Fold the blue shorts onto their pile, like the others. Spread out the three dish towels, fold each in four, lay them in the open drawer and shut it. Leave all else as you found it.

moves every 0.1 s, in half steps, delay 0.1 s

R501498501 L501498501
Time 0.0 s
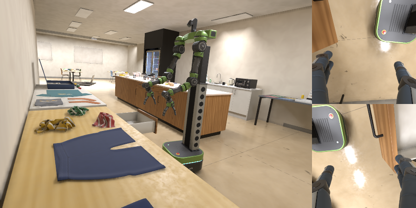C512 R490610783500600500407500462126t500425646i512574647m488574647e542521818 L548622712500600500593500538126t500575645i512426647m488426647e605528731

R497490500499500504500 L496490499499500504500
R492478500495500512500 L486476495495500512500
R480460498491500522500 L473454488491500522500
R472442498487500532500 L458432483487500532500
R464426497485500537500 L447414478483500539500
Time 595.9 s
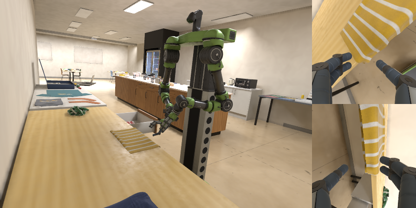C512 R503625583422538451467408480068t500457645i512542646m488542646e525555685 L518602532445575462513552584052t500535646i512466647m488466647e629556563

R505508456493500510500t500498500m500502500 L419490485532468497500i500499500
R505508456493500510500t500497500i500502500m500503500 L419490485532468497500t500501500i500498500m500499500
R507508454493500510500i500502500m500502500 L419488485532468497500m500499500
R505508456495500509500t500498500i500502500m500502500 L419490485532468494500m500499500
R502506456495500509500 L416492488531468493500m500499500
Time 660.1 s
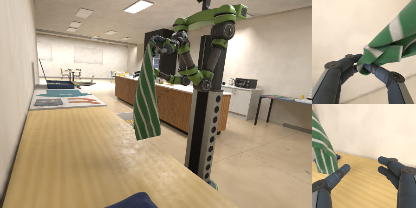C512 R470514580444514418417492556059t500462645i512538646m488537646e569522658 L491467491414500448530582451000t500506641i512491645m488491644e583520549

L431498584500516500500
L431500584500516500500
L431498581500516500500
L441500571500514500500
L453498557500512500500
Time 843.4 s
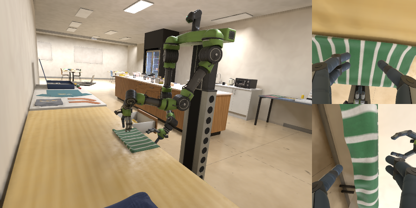C512 R496630555416518448485402491092t500445646i512554647m488554647e530563658 L456601529500600500447500585057t500538646i512463647m488464647e548553538

R450498463t500502500i500499500m500498500
R459496471t500505500i500497500m500496500
R471494479t500502500i500498500m500498500
R485490489t500501500i500500499
R496488496t500509500i500493500m500493500
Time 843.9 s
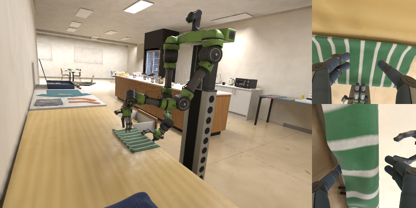C512 R487629548416518448485402491087t500448646i512552647m488552647e532564653 L456601529500600500447500585057t500538646i512463647m488464647e548553538

R500486500t500502500i500498500m500498500
R503486503t500504500i500495500m500496500
R507488504t500503500i500496500m500496500
R512490508
R517492511t500504500i500495500m500496500
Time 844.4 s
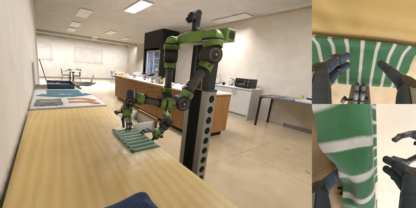C512 R487627548416518448485402491077t500453646i512547647m488547647e532564654 L456601529500600500447500585057t500538646i512463647m488464647e548553538

R519492512t500504500i500495500m500496500
R520492513t500504500i500495500m500495500
R520492513t500504500i500495500m500495500
R523492516t500505500i500495500m500495500
R525492514t500505500i500495500m500495500
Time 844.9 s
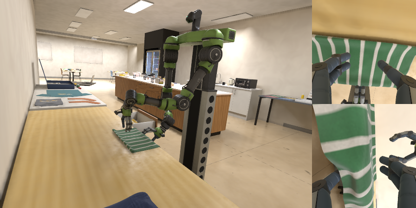C512 R490626550416518448485402491064t500459646i512540647m488541647e532563656 L456601529500600500447500585057t500538646i512463647m488464647e548553538

R520490513t500505500i500495500m500495500
R516490509t500505500i500495500m500495500
R512488508t500505500i500495500m500495500
R510490507t500506500i500495500m500495500
R509490505t500506500i500495500m500494500
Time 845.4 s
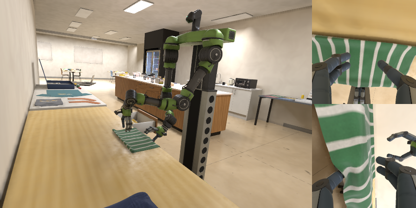C512 R493624552416518448485402491050t500466646i512533647m488534647e531563659 L456601529500600500447500585057t500538646i512463647m488464647e548553538

R507490504t500506500i500494500m500494500
R506490503t500505500i500494500m500494500
R506490503t500505499i500497499m500496499
Rt500514495i500490497m500490497
R504494501t500506500i500495500m500494500
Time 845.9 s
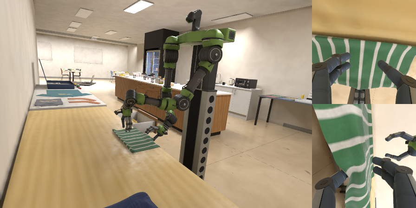C512 R495623553416518448485402491034t500475646i512525647m488526647e530563660 L456601529500600500447500585057t500538646i512463647m488464647e548553538

R503494500
R501494501i500498501m500498501
R501494501t500505498i500496499m500496499
Rt500500499i500498500m500498500
Rt500499500
